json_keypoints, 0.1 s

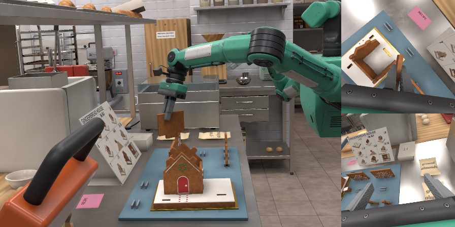R 437 -370 383, 82 21 -53, 16 -98 -13, 110. L 686 277 276, 26 22 -94, 64 -77 0, 8. Base. Camera 493 1798 582, 11 -98 -19, -99 -11 -5
{"right": {"points": [338.8, -394.7, 446.5, 427.0, -306.3, 391.5, 447.8, -433.4, 374.1]}, "left": {"points": [654.7, 250.5, 389.0, 695.4, 266.6, 276.4, 677.2, 288.4, 276.5]}, "base": [0.0, 0.0, 0.000]}

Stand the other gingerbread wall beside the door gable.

{"right": {"points": [338.5, -394.9, 446.5, 426.8, -306.5, 391.5, 447.6, -433.7, 374.2]}, "left": {"points": [665.4, 259.6, 389.2, 699.7, 284.8, 276.6, 684.5, 297.9, 276.7]}}
